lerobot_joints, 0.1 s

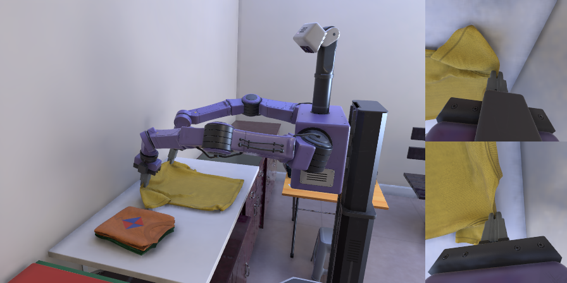R joints 99 14 68 54 86 72 -73, 696 -86 67, 28 15 -95, 96 -1 28, 3. L joints 104 25 60 61 -49 -67 138, 694 173 68, 28 -15 -95, 96 1 28, 3. Torso joints 670. Base. Camera 99 1202 610, 28 -91 -30, -96 -29 0
{"right_j1.pos": 98.9, "right_j2.pos": 14.2, "right_j3.pos": 67.6, "right_j4.pos": 54.1, "right_j5.pos": 86.5, "right_j6.pos": 71.6, "right_j7.pos": -73.5, "right_grip.pos": 3, "left_j1.pos": 103.9, "left_j2.pos": 24.8, "left_j3.pos": 59.8, "left_j4.pos": 61.2, "left_j5.pos": -48.9, "left_j6.pos": -67.2, "left_j7.pos": 137.8, "left_grip.pos": 3, "t1.pos": 670.0, "forward.pos": 0.0, "left.pos": 0.0, "turn_left.pos": 0.0}

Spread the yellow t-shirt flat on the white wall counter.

{"right_j1.pos": 96.9, "right_j2.pos": 11.7, "right_j3.pos": 66.8, "right_j4.pos": 50.3, "right_j5.pos": 85.8, "right_j6.pos": 70.6, "right_j7.pos": -73.5, "right_grip.pos": 0, "left_j1.pos": 101.3, "left_j2.pos": 22.6, "left_j3.pos": 59.9, "left_j4.pos": 57.4, "left_j5.pos": -50.0, "left_j6.pos": -66.6, "left_j7.pos": 137.2, "left_grip.pos": 3, "t1.pos": 670.3, "forward.pos": -0.2, "left.pos": 0.0, "turn_left.pos": 0.0}
